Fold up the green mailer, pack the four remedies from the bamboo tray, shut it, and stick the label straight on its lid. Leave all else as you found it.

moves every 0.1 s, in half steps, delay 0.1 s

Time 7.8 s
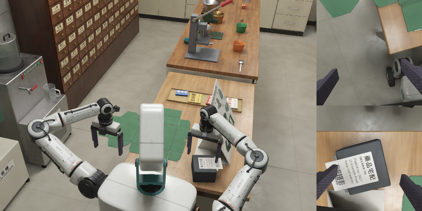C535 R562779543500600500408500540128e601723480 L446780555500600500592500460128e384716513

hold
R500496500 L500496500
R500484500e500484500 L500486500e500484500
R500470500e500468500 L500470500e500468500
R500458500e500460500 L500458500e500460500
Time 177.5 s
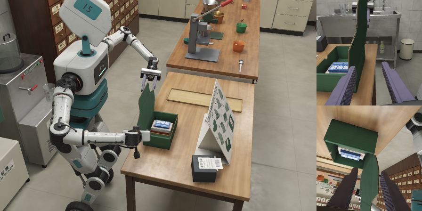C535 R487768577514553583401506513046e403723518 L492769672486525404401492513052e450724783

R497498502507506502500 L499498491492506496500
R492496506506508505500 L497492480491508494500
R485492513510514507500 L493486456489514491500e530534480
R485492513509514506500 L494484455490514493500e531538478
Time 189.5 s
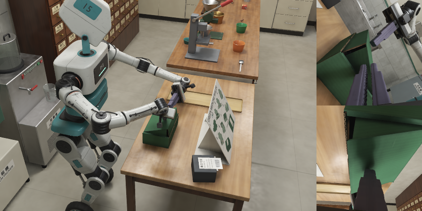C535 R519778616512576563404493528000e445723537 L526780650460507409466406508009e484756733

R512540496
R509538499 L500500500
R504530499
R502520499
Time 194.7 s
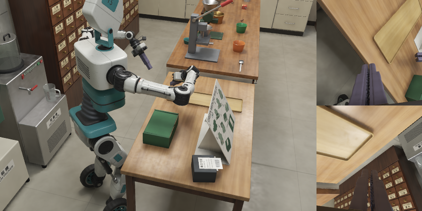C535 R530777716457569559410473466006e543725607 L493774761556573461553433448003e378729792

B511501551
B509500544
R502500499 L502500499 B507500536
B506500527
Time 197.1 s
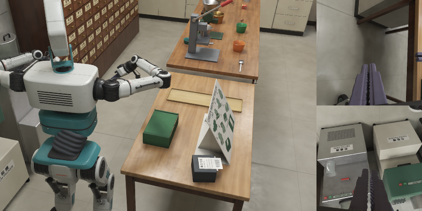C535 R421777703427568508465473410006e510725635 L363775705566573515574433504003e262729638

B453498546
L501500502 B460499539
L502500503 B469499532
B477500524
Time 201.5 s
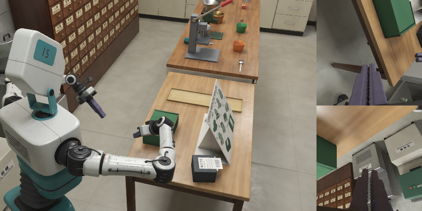C535 R479777579446568550418473449006e511725471 L434774616562574473562433459003e317729625

B507500493
B508500491
B508500490
B508500490
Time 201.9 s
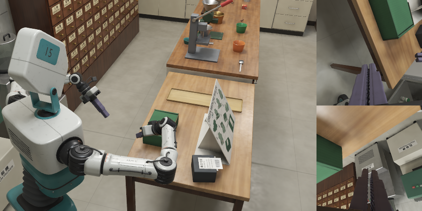C535 R483777579447568551417473451006e512726470 L439774617561574471561433458003e322729629

B509500490
B509500489
B510500488
B510500488
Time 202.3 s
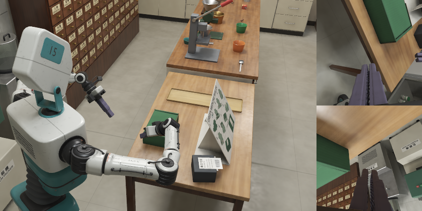C535 R489777578449568553415473454006e514726468 L446774618560574469559433455003e331729635

B510500488
B510500488
B511499487
B511499487
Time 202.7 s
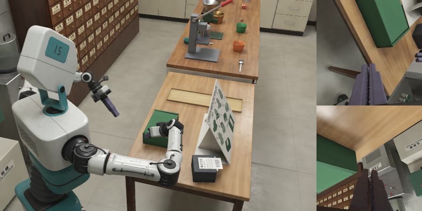C535 R495777577452568555414473457006e516726466 L454774619559574467557433453003e339729640

B510500488
B510500488
B510500488
B510500488
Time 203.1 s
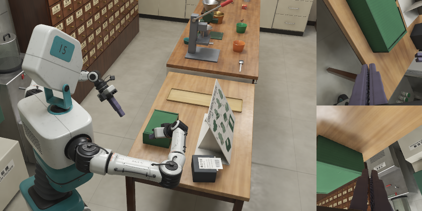C535 R500777576453568557412473460006e517726465 L461774619558574465556433451003e346729644

B509500489
B509500490
B508500490
B507500491
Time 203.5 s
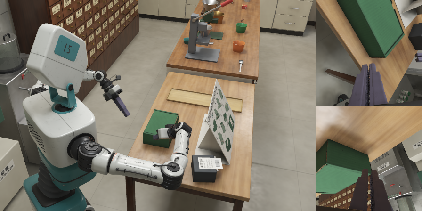C535 R506777575456568559411473464006e519726463 L468774619556574463554433449003e355729649

B507500492
B507500492
B506500493
B504500494
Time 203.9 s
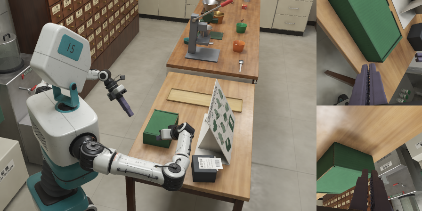C535 R509777574457568560410473466006e519726462 L472775619556574461553433448003e359729651

B503500496
B503500497
B503500497
hold
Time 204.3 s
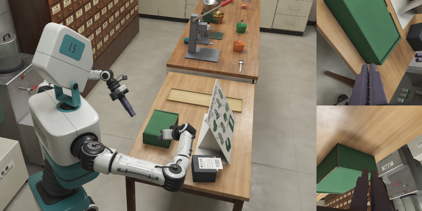C535 R511777574458568560410473467006e520726461 L475774619555574461552433447003e363729653

hold
hold
hold
hold
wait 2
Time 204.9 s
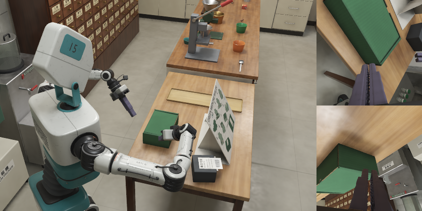C535 R512777574458568560410473467006e520726461 L475774619555574461552433447003e363729653

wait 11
R540498473501524519505 L521496522519482516495
R580494447502548540509 L545490544539464533500
R596494435505556548500 L555486551547458537500
R593494437504556546513 L554486557549456536500
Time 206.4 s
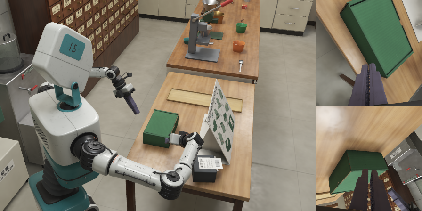C535 R525776564462557573413452492015e516728449 L483773627544589490574457448003e381725654

R590494439503556545500e473500443 L554484560549456536500
R591496438504558546504e475492449 L554482557549458536500
R593500437504556546500e475498456 L553482555542464531500
R593502437503556545500e474512462 L548484552534472522500
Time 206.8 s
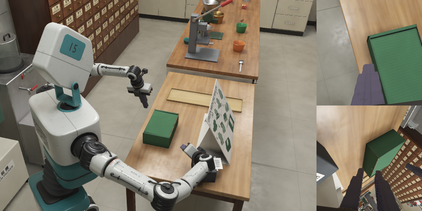C535 R546775550480544588439424524023e510728438 L495770639517594530594495466000e414716645

R588506438503556545500e471520464 L528490532521484512500
R587512436504556546500e473522470 L508496511
R587514436503556545500e477518475
R590514437503554542500e481516481
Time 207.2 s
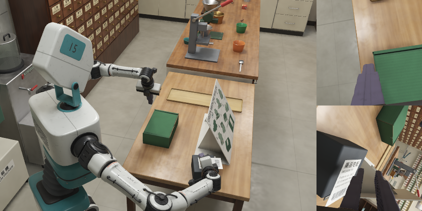C535 R566777536505539592484409539023e504732431 L498768643509591540596503472000e421714640

R590512437502540530500e492524499 L502500499
R582512440501524519500e501532514
R548510465
R515506489
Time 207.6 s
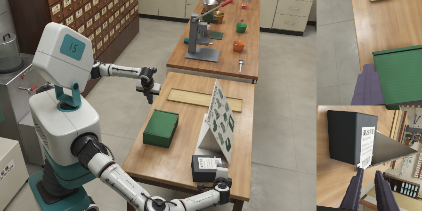C535 R582780524517539590507408538023e503737432 L498768643509591540596502472000e421714640

hold
hold
hold
hold
hold
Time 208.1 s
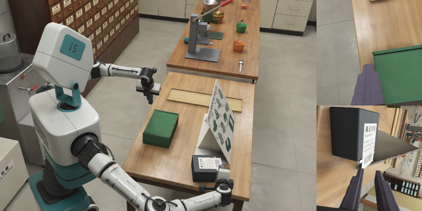C535 R582780524517539590507408539023e504738432 L498768643509591540596502472000e421714640

L497500500
hold
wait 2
R510522520526500496500
R518544534553502491500e495616571
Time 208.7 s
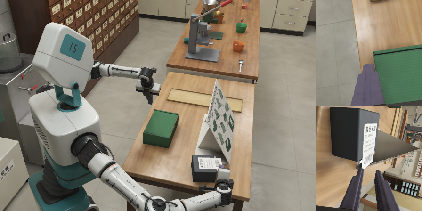C535 R582780524517539590507408539023e504738432 L498768643509591540596502472000e421714640

R517550540546502491500e492616588
R510530545522502496500e498566568
R509508546e503528545
R509504536e504514529
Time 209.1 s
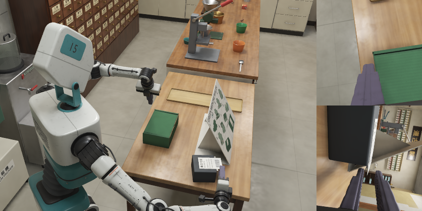C535 R585788533519511598502401510023e503758448 L498768643509591540596502472000e421714640

R505504521500502500477e502508516
R501502509
L500500500
hold
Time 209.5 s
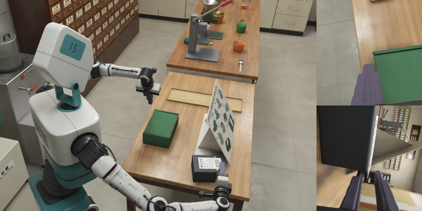C535 R586788538520510598502400510013e504760453 L498768643509591540596502472000e421714640

hold
hold
hold
hold
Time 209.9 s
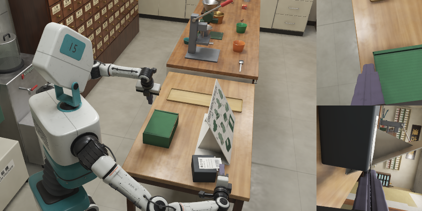C535 R586788538520510598502401510000e504760452 L498768643509591540596502472000e421714640

R498488501
R496472501
R481446501510500497500e478514477
R469420505519500496500e462534478
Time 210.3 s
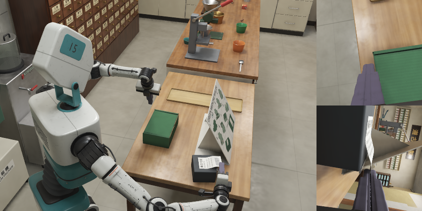C535 R585784538520509598502400509000e504759450 L498768643509591540596502472000e421714640

R467416516515500497500e468522476
R468424534
R455454557
R439486576
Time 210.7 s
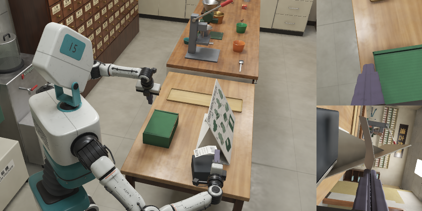C535 R576767546520501598500400501000e497763444 L498768643509591540596502472000e421714640

R434498586
R432500587
R431500585e497512512
R433500584e503506515
